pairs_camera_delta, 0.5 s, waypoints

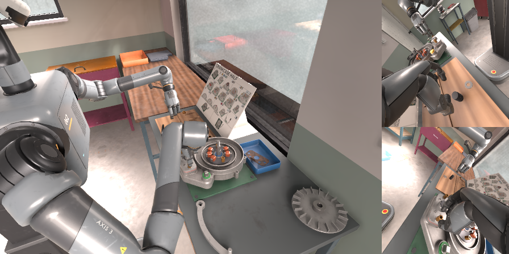R -8 126 798, 9 82 56, -22 -53 82, 21, tips 17 28 124, 25 65 124, 6 65 124, -13 41 66. L -103 -62 1138, 7 81 58, -36 -53 77, 21, tips 17 -20 108, 26 -72 109, 6 -44 75, -13 -40 67. Base. Camera 702, -8 -81 -58

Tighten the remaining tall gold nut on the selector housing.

R: position x=+0 y=+1 z=+1 rotation rx=-1.7 ry=-17.4 rz=-11.7 grip=+1 thumb thumb_x=+0 thumb_y=-1 thumb_z=-1 index index_x=+0 index_y=+1 index_z=+0 middle middle_x=+0 middle_y=+0 middle_z=+0 ring ring_x=+0 ring_y=+0 ring_z=+0 | L: position x=-1 y=+0 z=+1 grip=+1 thumb thumb_x=+0 thumb_y=+1 thumb_z=+0 index index_x=+0 index_y=+0 index_z=+0 middle middle_x=+0 middle_y=+1 middle_z=+0 ring ring_x=+0 ring_y=+0 ring_z=-1 | base forward=+0 left=+0 turn_left=+0.0
